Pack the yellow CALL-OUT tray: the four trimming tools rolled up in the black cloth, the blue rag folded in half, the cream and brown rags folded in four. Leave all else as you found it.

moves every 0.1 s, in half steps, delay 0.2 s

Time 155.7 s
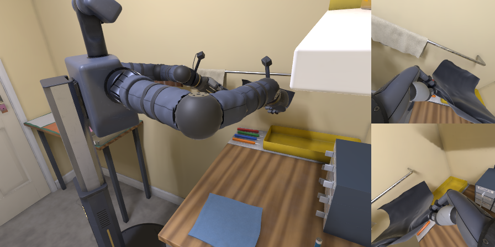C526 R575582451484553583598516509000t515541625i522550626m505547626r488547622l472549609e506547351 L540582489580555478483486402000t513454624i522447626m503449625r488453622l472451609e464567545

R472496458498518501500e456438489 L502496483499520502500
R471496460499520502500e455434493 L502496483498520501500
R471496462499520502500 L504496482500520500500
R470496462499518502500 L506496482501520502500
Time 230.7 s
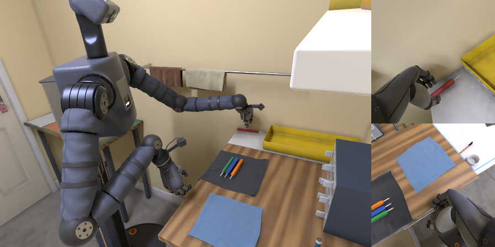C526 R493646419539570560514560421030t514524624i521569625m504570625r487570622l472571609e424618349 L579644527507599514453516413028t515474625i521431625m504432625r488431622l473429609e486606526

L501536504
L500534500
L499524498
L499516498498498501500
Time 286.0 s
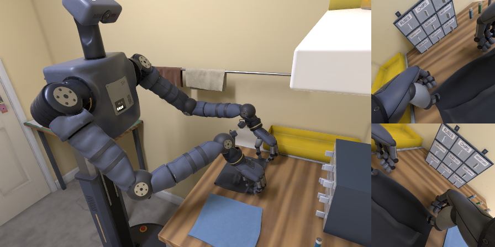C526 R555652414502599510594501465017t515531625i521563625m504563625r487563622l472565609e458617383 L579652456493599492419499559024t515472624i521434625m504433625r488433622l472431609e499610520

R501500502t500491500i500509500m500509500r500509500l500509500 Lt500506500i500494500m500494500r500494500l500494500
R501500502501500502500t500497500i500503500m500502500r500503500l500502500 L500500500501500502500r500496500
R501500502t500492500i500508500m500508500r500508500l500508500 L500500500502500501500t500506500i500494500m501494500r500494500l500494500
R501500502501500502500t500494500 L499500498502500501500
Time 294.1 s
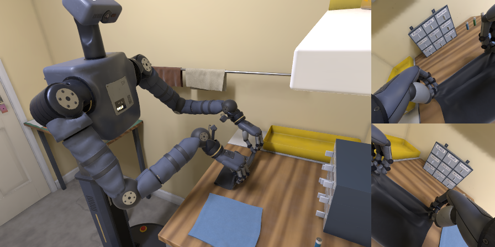C526 R542645420519598504592484464000t516545622i522558626m505556624r487552622l472555610e447624382 L567645463507598482419516557000t516452621i522440625m505443624r488446622l473444609e485613536

R476502512498500494500 L479500514495498495500
R480504511497500495500 L481506513495500495500
R480508511496502493500 L480508511496500493500
R480510511498502492500 L480510511496500493500
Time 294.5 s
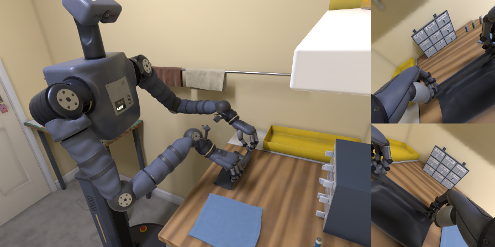C526 R538645423524597502591478464000t516545622i522558626m505556624r487552622l472555610e443626382 L563645466511597479420522556000t516452621i522440625m505443624r488446622l473444609e479614541

R480512509498500494500 L480512511497500495500
R480510511498500494500 L480510511497500495500
R480508511498500494500 L480508511497498495500
R480508511498500494500 L480508511497498497500
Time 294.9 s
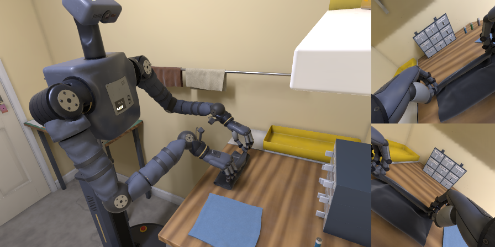C526 R534647425529596500589473464000t516545622i522558626m505556624r487552622l472555610e438628383 L559647468516596476421527555000t516452621i522440625m505443624r488446622l473444609e473615545

R482508509 L484506510497500497500
R489504505499500498500 L491504506
hold
hold
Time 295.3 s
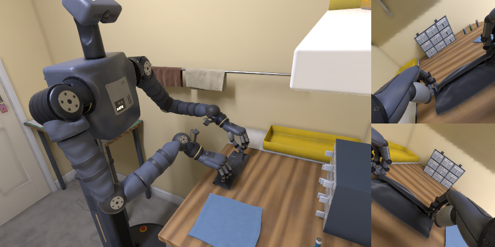C526 R530648428532595499588470464000t516545622i522558626m505556624r487552622l472555610e434629383 L555648471519595474421531554000t516452621i522440625m505443624r488446622l473444609e467615548

hold
R496502501499500498500 L495500503
R491502504 L489500507498500499500
R487502505497500497500 L487500507497500497500
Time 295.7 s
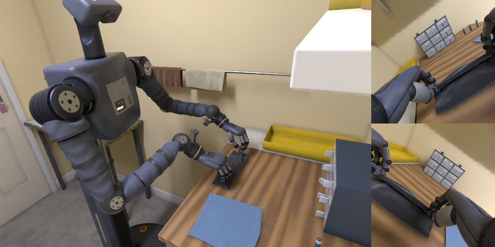C526 R530648428533594499588469464000t516545622i522558626m505556624r487552622l472555610e434629383 L555648471519595474421531554000t516452621i522440625m505443624r488446622l473444609e467615549

R487500505e495502497 L487502507
R489502505499502498500e495502497 L489502507499498498500
R491502504499502496500 L489502507499498498500
R489504507t500507497i499490497m500499500 L489502507497500497500
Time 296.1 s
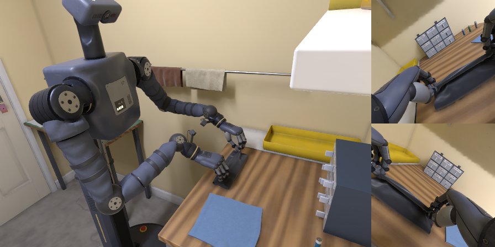C526 R527649429535594498587467464000t516545622i522558626m505556624r487552622l472555610e432630383 L552649472521594473422533553000t516452621i522440625m505443624r488446622l473444609e464614551

R489502505499500498500t500506498i499491497 L487502507
R489502505499500498500l500499500 L487502507498500499500
R489504505499500496500 L489504507498500499500
R489504505i499491497 L489506507499500496500
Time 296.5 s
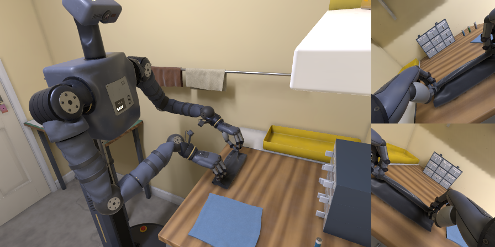C526 R525649430537593497586465464000t516545622i522557626m504556624r487552622l472555610e430630384 L550649474522593471422535553000t516452621i522440625m505443624r488446622l473444609e460614552

R489504505499500498500 L489506507
Rt501508497i499490497m500498500 L493502504
Rt500507498i499491497m500499500
Rt501510496i499489496m500498499r500499500
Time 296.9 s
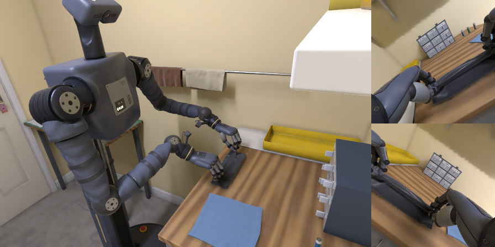C526 R523650431538592496586463464000t516545622i522557626m504556624r487552622l472554610e428631384 L548650475524592470423537552000t516452621i522440625m505443624r488446622l473444609e457613554

Rt501508497i499490496l500499500
R500500500t501510496i498489496m500497499
Rt500507497i498490496m500498499
Ri499490497 Lt502486493i498514495m500503499
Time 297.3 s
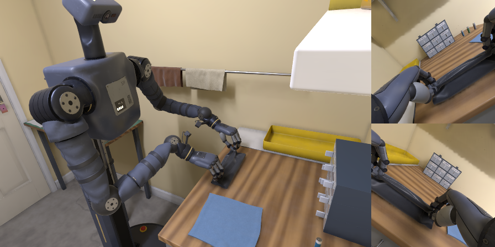C526 R523650431538592496586463464000t516545623i522557626m504556624r487551622l472553610e428631384 L548650475524592470423537552000t516452621i522440625m505443624r488446622l473444609e457613554

Rt500502499i500493498m500499500r500502500l500502500 Lt502488495i498512496
R499502498t500494501i500499499m500502501r500507500l501505500 L500502500t502489495m500502499
Rt499491502i499502499m500503501r500508500l499508500 Lt501496498i499509497m500501500r500498500l500498500
Rt500491502m500503501r500506500l500506500 L500502500t500507502i500504499m500499501r500496500l500496500
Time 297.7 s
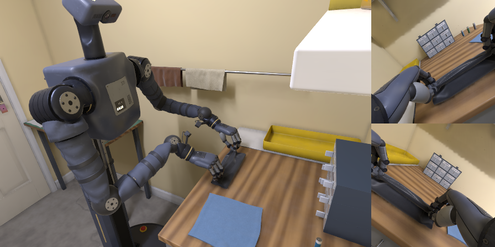C526 R523650431538592496586463464000t516544623i522557626m504556624r487552622l472554610e428631384 L547650475524592470423537552000t515452621i521440625m504443624r488446622l473444609e457613554

Rt500494501i500503500l500504500 Lt500512503i500501500m500498501r500495500l500495500
Rt500495500i500504500m500503500r500504500l501504500 Lt500515503i500497500m500495501r500494500l500494500
R500502500t500497500i500503500 Lm500496501
Lt500505500
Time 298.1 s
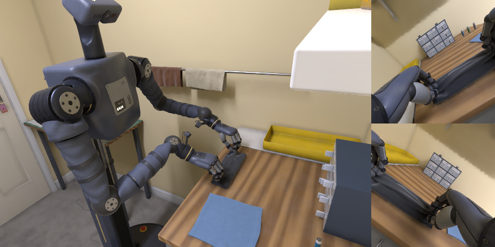C526 R523651431538592496586463464010t515534625i521559625m504559625r487559622l472561610e428631384 L548651475524592471423537552004t515461623i521442625m504442625r488441622l473439609e457613554

Rm500501500 L500502500t500501500
Rt500498500i500502500m500503500r500502500l500503500 Lt500502500i500498500m500498500r500497500l500497500
Li500498500
R500502500 Lr500498500l500498500
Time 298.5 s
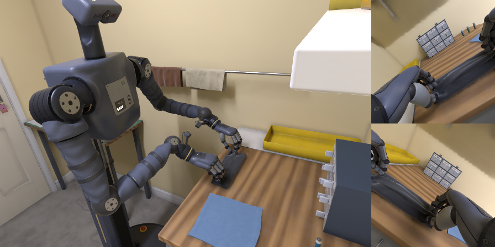C526 R523651431538592496586463464015t515532625i521562625m504561625r487562622l473564610e428631384 L548651475524592471423537552015t515468624i521438625m504438625r488438622l472436609e457613554

Ri500501500
R498500501t500499500r500501500 L498498501m500499500
R497494503 L496494501
R495488503 L494490502
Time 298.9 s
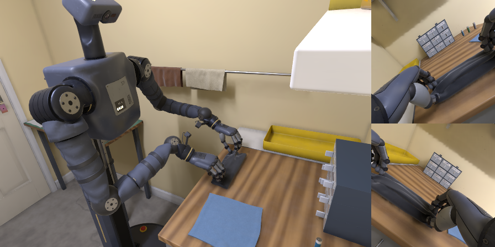C526 R523651431538592496586463464019t515530624i521564625m504564625r487564622l473567610e428631384 L548651475524592470423537552019t515470624i521436625m504437625r488435622l472433609e457613554

R493486504 L495486503
R493484504t500499500i500501500m500501500l500501500 L495484503t500501500i500499500m500499500r500499500l500499500
R497478503 L495478503
R498472501i500501500m500501500r500501500 L496472501t500501500i500498500
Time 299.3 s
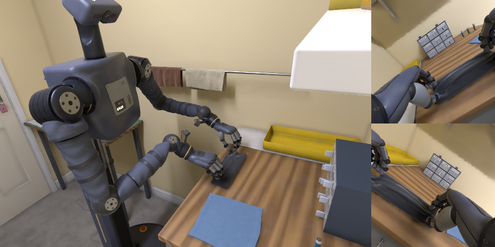C526 R522649432538592496586463464020t515530624i521564625m504564625r487565622l473567610e427631384 L547648476524592471423537552019t515470624i521436625m504436625r488435622l472433609e456613555

R498470501m500501500 L498470501t500501500i500499500
R498474501e510496499 L498474501
R500484500 L500486500498500501500
L500496500
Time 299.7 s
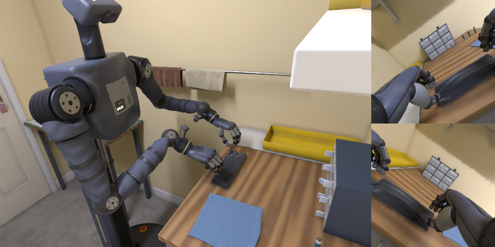C526 R521643432538592497586463464021t515529624i521565625m504565625r487566622l473567610e428631385 L546643476524592471423537552022t515471624i521435625m504435625r488434622l472433609e456611556

hold
hold
R504500482498488499500t500499500i500501500m500501500r500501500l500501500 L505498497503500503500m500499500r500499500l500499500
R507500463495476497500t500498500i500502500m500502500r500502500l500502500 L511496495506500509500t500501500i500499500
R511500454493472498500 L514494492509502510500
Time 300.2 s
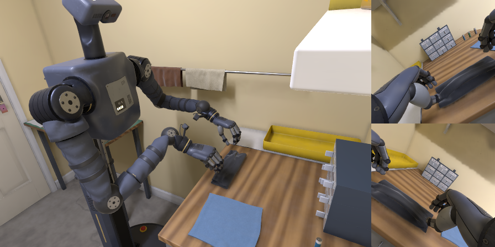C526 R522642432538592496586463464022t515529624i521565625m504565625r487566622l473567610e429631385 L546641476524592470423537552022t515472624i521435625m504435625r488434622l472433609e457610557

R511502456493472498500t500498500i500502500r500502500l500502500 L514494492508502508500r500499500l500499500
R510500460495472497500m500501500 L513494493506500509500
R509500464495470497500t500498500i500502500m500501500l500502500 L511496495507500511500t500501500i500499500m500499500
R512500466493470498500i500501500m500501500 L511494495507502511500
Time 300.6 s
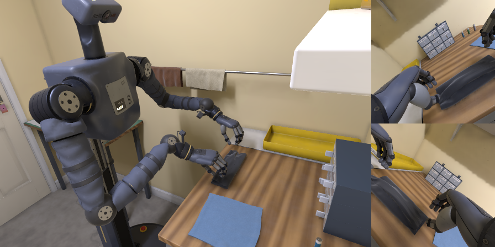C526 R524642424540591500590460483026t515527624i521567625m504567625r487568622l473569610e428628370 L548641475518595475421529554024t515473624i521434625m504434625r488433622l472432609e463610556

R514502465495472497500i500501500m500501500r500501500 L513494495507502511500r500499500l500499500
R514502465495472497500m500501500 L515496494507502511500
R514500467497472497500e508456434 L513496495509502510500t500501500i500499500m500499500
R513502472501472496500 L513494495506500509500
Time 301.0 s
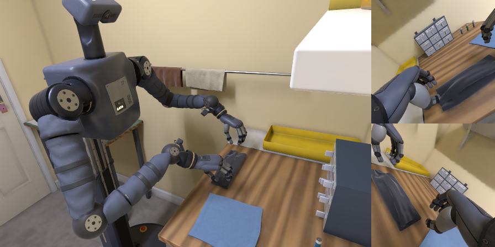C526 R526642417542591505591458505029t514525624i521569625m504568625r487569622l473571610e428621355 L551640474510597480420520556025t515473624i521433625m504433625r488433622l472431609e470609553

R513506472502472493500 L513494495506500509500l500499500
R515508471504472493500 L513494493506502509500
R515510471504472493500 L513494493507502511500t500501500m500499500r500499500
R516514473504472493500 L513496495507502511500
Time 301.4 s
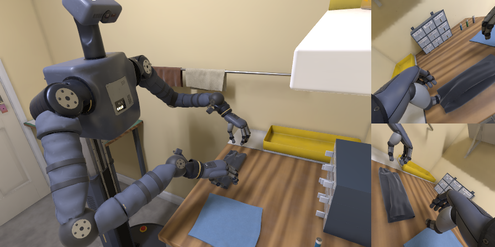C526 R530643410543589513586455525029t514525624i521569625m504569625r487570622l473571610e429612342 L554639473503599485419511558027t515474624i521432625m504432626r488432622l472430609e477609550

R516514475506472490500 L513496495509502510500i500499500r500499500l500499500
R517516477506472490500 L513494495508500508500
R517518477504472493500 L513494495506500509500t500501500m500499500r500499500
R519518478504472493500 L515496494506502509500
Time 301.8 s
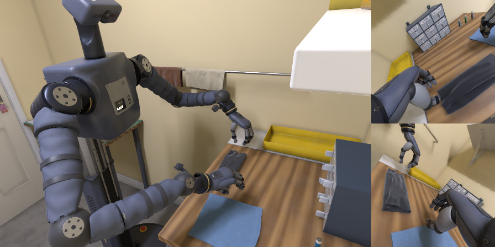C526 R533645405545586525576449541029t514525624i521569625m504569625r487570622l473571610e432602333 L556638472494599491419501559028t515475624i521432625m504431626r488431622l472429609e484607546

R519516478504476493500 L513496495506502509500
R511510487503484497500 L507496496
R501502498500494500500 L501498498502500501500
hold
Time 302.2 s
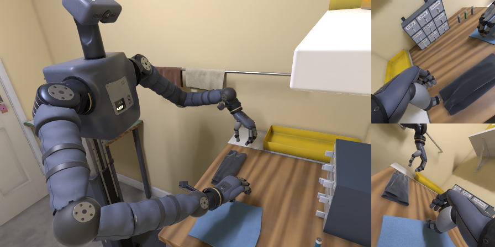C526 R537649400544582537563443553029t514525624i521569625m504569625r487570622l473571610e442590329 L559637471488599496420492560030t515475624i521431625m504430626r487430622l472429609e490606542

L498500501500500500500
R500500500
L500500500
L493502489502498499500t501497500i500501500m500501500r500503500l500502500
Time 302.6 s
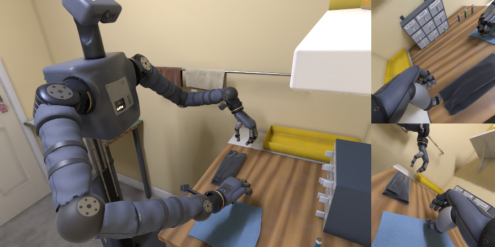C526 R537649400543582538561443555029t514525624i521569625m504569625r487570622l473571610e444589329 L559637471487599497420491560030t515475624i521431625m504430626r487430622l472429609e491606541

L480506470505494497500t501489498i499506499m500504499
L470508456509490496500t500496500i500505500m500506500r500505500l501505500
L469510452509488496500t500501500i499500500m500501500
L471512454509490496500t500495499i500502499m500502499r500505500l500505500
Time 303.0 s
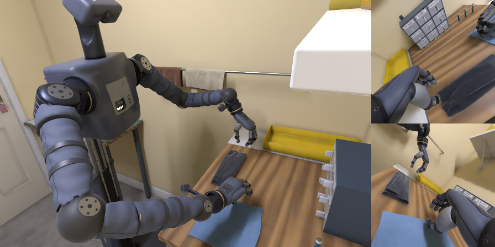C526 R538650400543582538561443555029t514525624i521569625m504569625r487570622l473571610e444589329 L557637468488599498419491558024t515472624i521433625m504432625r487432622l472430609e491607540

L472514456507494496500t500499501i500503500m500504500
L472516456503496497500t500498501r500504500l500504500
L472518458t500499501i500502501m500504501
L472520458t500496500i500504500m500504500r500503500l500503500
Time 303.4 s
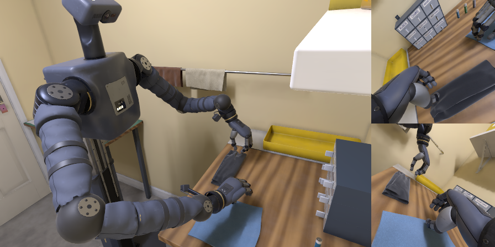C526 R538650400543582538561443554029t514525624i521569625m504569625r487570622l473571610e444589329 L551640458491600504415490551016t515467623i521437625m504436625r487438622l472436609e491612532

L473524460t500498500i500501500m500501500
L477524469t501491497i500505498m500503498
L490516486t500499500i500502500m500502500
L497512497t500492498i500504499m500503499
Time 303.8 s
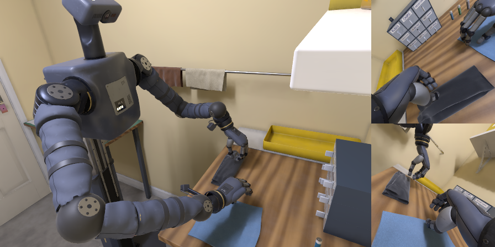C526 R538650400543582538561443555029t514525624i521569625m504569625r487570622l473571610e444589329 L545645448491600505414490550010t515465624i521440625m504441625r487441622l472439609e489616526

L501512502t501485494i500507497m500504498
L501512502t500503501i500500501m500499500
L501510502t501500500i500500501m500500501
L500508500t500505502i500499501m500499502
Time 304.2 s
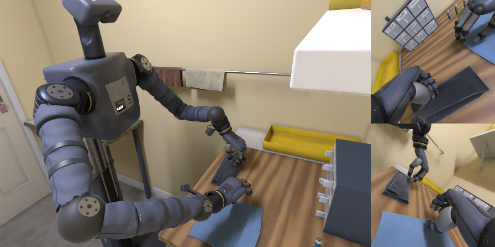C526 R538650400543582538561443555029t514525624i521569625m504569625r487570622l473571610e444589329 L543648447491600504414490550000t516456622i521445624m504444624r488442622l472440609e488617525

Lt499505502i500499501m500499501
hold
Li500499500
hold
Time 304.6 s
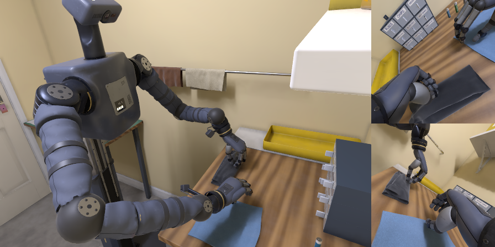C526 R538650400543582538561443554029t514525624i521569625m504569625r487570622l473571610e444589329 L544650447491600505414490550002t515460623i521443625m504443625r488442622l472440609e487617525

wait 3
L501498502
hold
hold
L500500500
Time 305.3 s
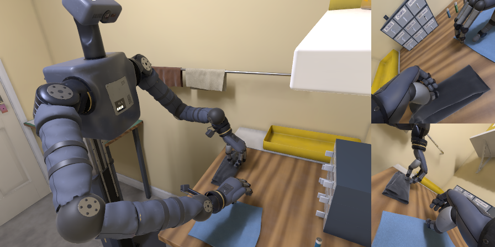C526 R538650400543582538561443555029t514525624i521569625m504569625r487570622l473571610e444589329 L544650447491600504414490550006t515464625i521443625m504442626r488442622l472440609e487617525

hold
L500502500499500498500
L498504501498500494500
L498506501497500495500
L498504501497500495500
hold
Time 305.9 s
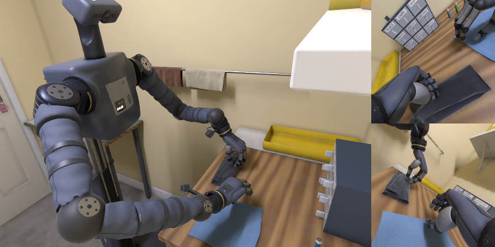C526 R538650400543582538561443554029t514525624i521569625m504569625r487570622l473571610e444589329 L544650447494600504414492550006t515464625i521443625m504442626r488442622l472440609e487618526

L500502500
hold
hold
L498502501
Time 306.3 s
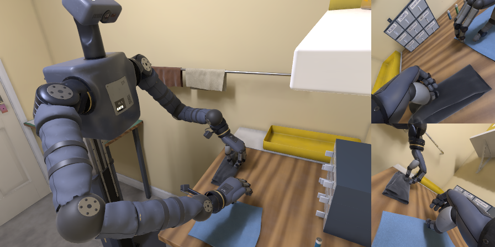C526 R538650400543582538561443555029t514525624i521569625m504569625r487570622l473571610e444589329 L544651447496600503414495551006t515464625i521443625m504442626r488442622l472440609e485618527

Lt500503500i500497500m500497500r500497500l500497500
L497502503499500498500
L495500503497500497500t500503500i500497500m500497500
L493500504497500497500t500504500i500497500m500497500r500497500l500497500
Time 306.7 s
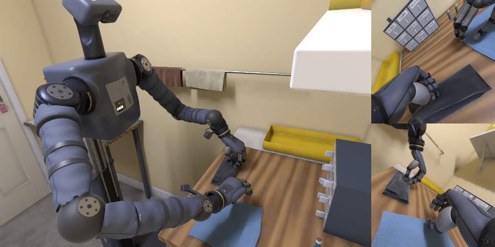C526 R538650400543582538561443555029t514525624i521569625m504569625r487570622l473571610e444589329 L543651447496600502414495551009t515465625i521441625m504441625r487440622l472438609e485618527

L495500503i500497500m500497500r500497500
L495500503t500505500i500496500m500496500r500496500l500496500
L495500503
L495500503t500505500i500495500m500495500r500496500l500495500
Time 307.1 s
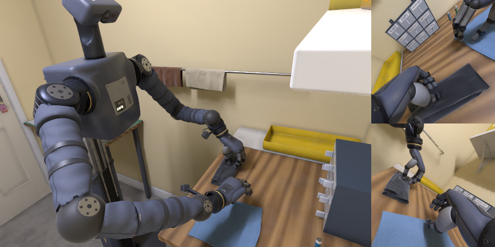C526 R538650400543582538561443555029t514525624i521569625m504569625r487570622l473571610e444589329 L542651448498600501414498551017t515469625i521437625m504437625r487436622l472435610e483618528

L495500503499500498500i500497500m500497500
L495500503t501505500i500495500m500495500r500495500l500495500
L495500503i500497500m500497500r500497500
L495500503t500505500i500495500m500495500r500495500l501496500
